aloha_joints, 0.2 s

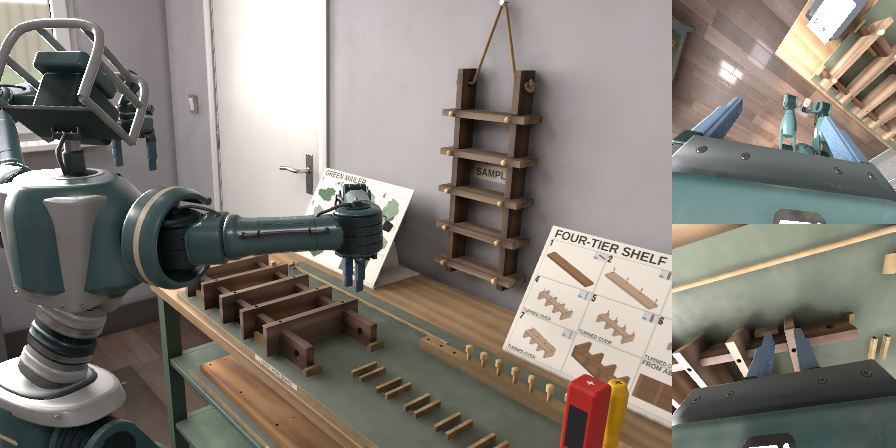R joints 97 65 -99 96 -87 87 55, 467 -360 118, 0 0 -100, -40 -92 0, 28. L joints 149 46 -125 98 -51 97 -138, 408 254 356, 0 0 -100, 0 -100 0, 110. Torso joints 349. Base. Camera -692 -939 643, 84 46 -28, 48 -88 0
[2.599, 0.801, -2.179, 1.705, -0.896, 1.699, -2.410, 1.00, 1.701, 1.128, -1.735, 1.684, -1.521, 1.513, 0.964, 0.26, 0.349, 0.000, 0.000, 0.000]

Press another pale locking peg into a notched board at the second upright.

[2.599, 0.801, -2.179, 1.706, -0.897, 1.698, -2.410, 1.00, 1.695, 1.243, -1.725, 1.660, -1.536, 1.529, 0.829, 0.26, 0.349, 0.000, 0.000, 0.000]
